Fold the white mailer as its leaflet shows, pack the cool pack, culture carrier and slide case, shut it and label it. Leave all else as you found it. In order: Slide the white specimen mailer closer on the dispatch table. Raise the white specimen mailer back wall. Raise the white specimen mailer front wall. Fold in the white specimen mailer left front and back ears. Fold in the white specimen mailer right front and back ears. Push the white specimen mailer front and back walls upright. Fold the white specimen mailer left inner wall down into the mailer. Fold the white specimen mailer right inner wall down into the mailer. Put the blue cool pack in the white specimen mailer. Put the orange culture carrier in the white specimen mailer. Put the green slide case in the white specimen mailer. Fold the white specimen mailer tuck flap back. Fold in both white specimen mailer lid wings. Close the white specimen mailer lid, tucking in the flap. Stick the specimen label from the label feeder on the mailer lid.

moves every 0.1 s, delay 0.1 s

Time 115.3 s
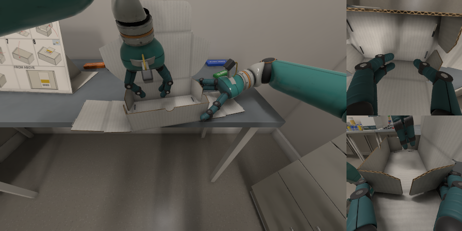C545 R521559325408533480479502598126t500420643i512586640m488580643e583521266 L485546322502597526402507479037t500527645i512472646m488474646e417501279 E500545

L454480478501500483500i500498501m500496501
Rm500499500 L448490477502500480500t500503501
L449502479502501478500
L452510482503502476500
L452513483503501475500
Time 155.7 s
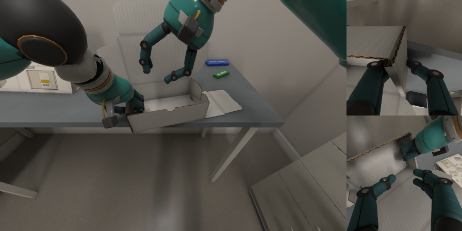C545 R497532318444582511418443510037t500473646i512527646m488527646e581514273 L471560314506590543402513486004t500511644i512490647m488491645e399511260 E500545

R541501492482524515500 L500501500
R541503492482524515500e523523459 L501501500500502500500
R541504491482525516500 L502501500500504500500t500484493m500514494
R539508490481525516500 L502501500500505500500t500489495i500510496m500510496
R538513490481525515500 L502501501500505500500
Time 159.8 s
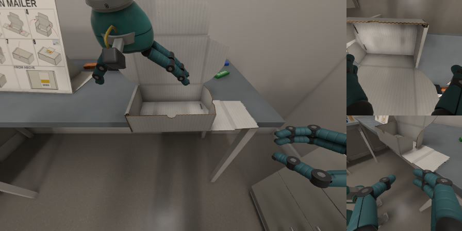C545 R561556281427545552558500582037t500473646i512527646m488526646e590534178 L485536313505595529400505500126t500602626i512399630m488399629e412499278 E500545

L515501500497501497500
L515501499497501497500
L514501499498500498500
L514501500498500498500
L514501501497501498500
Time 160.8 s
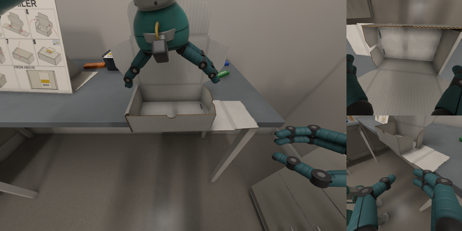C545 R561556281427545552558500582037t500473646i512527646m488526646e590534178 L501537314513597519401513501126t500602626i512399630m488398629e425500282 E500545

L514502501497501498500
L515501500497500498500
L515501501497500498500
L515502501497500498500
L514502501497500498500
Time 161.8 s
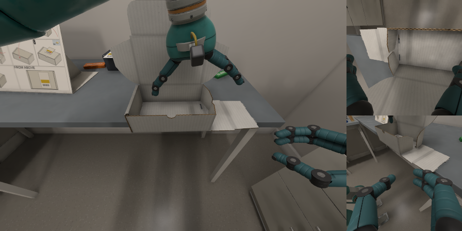C545 R561556281427545552558500582037t500473646i512527646m488526646e590534178 L516543314523597509403523501126t500602626i512399630m488398629e435503282 E500545

R500521503500505499500 L504522501497501493500
R499521503500505499500 L504521501497500494500
R499521502499504499500 L503517501498500496500
R500521502499504500500 L501513500
R500521503500505500500 L501511500
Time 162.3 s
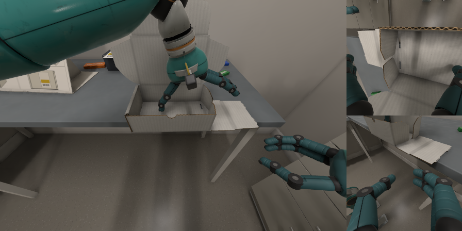C545 R560567282432546557564500577037t500473646i512527646m488526646e584536177 L518554315534594503406534500126t500602626i512399630m488398629e434510278 E500545

R499520503500504499500 L500511500
R500512501 L500511500
R500504500500501500500 L499511500
L499511500500500499500
R500500501 L498510500
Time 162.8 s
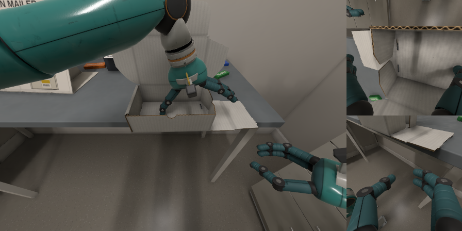C545 R560575283435546561568500573037t500473646i512527646m488526646e580537177 L519558315532595504405532500126t500603625i512399630m488398629e435511277 E500545

Lt500499501
hold
hold
hold
R499499502 Lt500498501
R499498502
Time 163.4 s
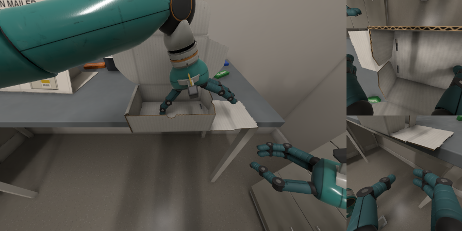C545 R560575283435546561568500573037t500473646i512527646m488526646e580537177 L519559315530595504405530500126t500603625i512399630m488398629e436510278 E500545

hold
hold
hold
Li500511509m500511509
Li500517512m500518513
Li500521513m500521514
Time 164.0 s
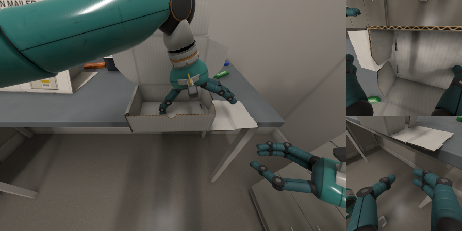C545 R560575284435546561568500573037t500473646i512527646m488526646e580537177 L519559315530595504404530500126t500602625i512400631m488399630e436510278 E500545

Li500522512m500522512
R500500501 Li500523510m500523510
Li500524508m500524508
Li500520505m500520505
Li500515503m500516503
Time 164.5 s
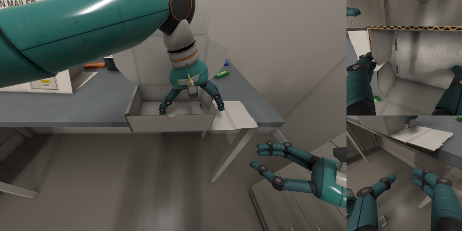C545 R560575284435546561568500573037t500473646i512527646m488526646e580537177 L519559315530595504404530500126t500602625i512434649m488433649e436510278 E500545

Li500512501m500512501
Li500509500m500513501
Li500508499m500513500
Li500507499m500511499
Li500507498
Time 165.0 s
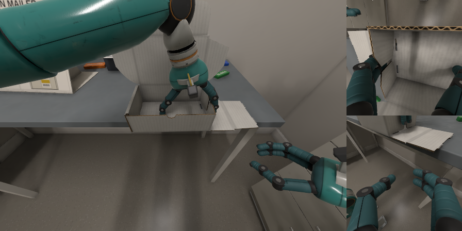C545 R560574284435546561568500573037t500473646i512527646m488526646e580537177 L519559315530595504405530500126t500602625i512453651m488455652e436510278 E500545

Li500507498m500505498
Li500507498m500504498
Li500507497m500504497
Li500506498m500504497
Lm500503498
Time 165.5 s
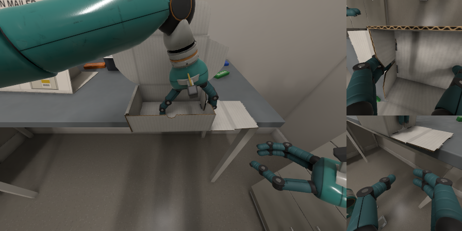C545 R560574284435546561568500573037t500473646i512527646m488526646e580537177 L519559315530595504404530500121t500602625i512464648m488464649e436510278 E500545

hold
hold
R495500513 L499508501496500494500
R491500526499499500500e499509524 L499508503492499494500
R489501531499498500500 L499508504490499494500
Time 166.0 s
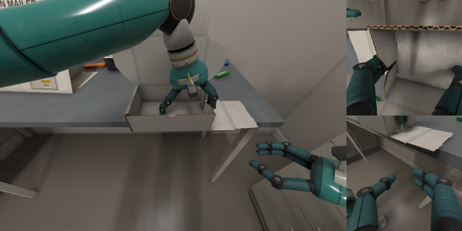C545 R559574286435546561568500573037t500473646i512527646m488526646e580538179 L519559316530595502405530499118t500602625i512467647m488467647e437510278 E500545

R489496528500498500500 L499508503490499495500
R493472516 L499508503490499495500
R497449505502498498500 L499508503491499494500
R497453499511490494500 L499508501494499494500
R495470499520482489500e518497507
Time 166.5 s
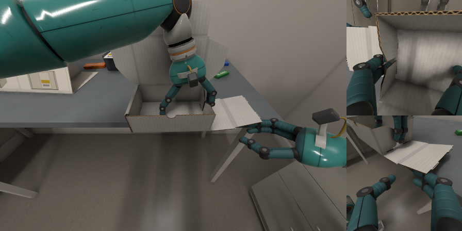C545 R555566297434546559566500575037t500473646i512527646m488526646e583540189 L519559317530595488405529492118t500602625i512467647m488467647e442507280 E500545

R495483501524478487500e517498511 L499508499
R496490504526477487500e517497515
R495493507526477487500i500499500e517497520 L498506498501499492500
R494494510525477487500e516498525 L497505498503499491500
R493495512525477486500i500499500e514498529 L497505497504499491500
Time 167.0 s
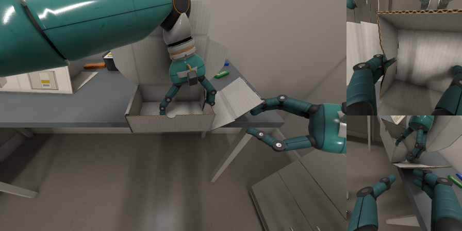C545 R552553298422539549527452583037t500473646i512527647m488526646e593538196 L518558317531594486405530491118t500602625i512467647m488467647e441507280 E500545

R493493513526477486500i500499500 L497505497504499490500
R492493514526477486500 L495501497506499486500
R491494514525477486500 L493498496507499482500
R489494515525478486500 L491496496506499480500m500502499
R489494515524479488500i500502501 L490497496505499480500
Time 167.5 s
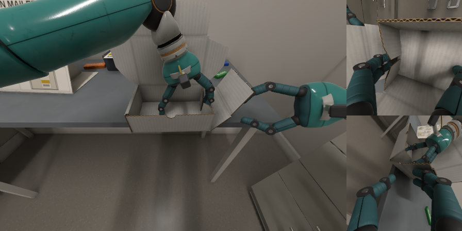C545 R548549304414541531479417551036t500473646i512525646m488526646e600536213 L517555316543590498410543495118t500601626i512467647m488467647e432512276 E500545

R492497510515487492500 L493501497502499485500m500503498
L496506498500500491500m500500499
R500500501i500502500 Lm500499500
L499509499m500498501
hold
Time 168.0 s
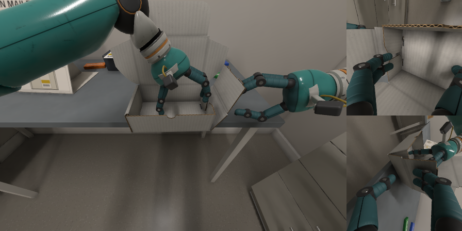C545 R545548308414545523461412525037t500473646i512526647m488526646e602535222 L515551316555583503417556498116t500601626i512467647m488469645e424516271 E500545

hold
R500501501
R499502500i500503500
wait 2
R500500501
hold
R497499505506494497500 L497506498500500491500
